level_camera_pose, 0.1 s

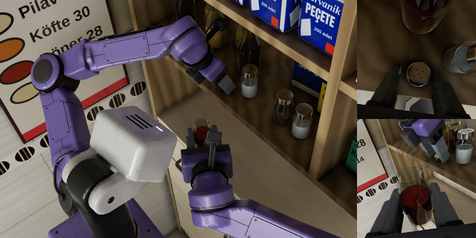R -25 727 589, -7 26 96, 100 0 7, 41. L 28 756 776, 37 89 27, 59 0 -81, 46. Camera 777, -8 75 66, 99 10 0
R494682397493526596600500507041 L507689444537589527559500419046

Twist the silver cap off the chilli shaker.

R499682402521526594598500478031 L501684440537589527559500420046
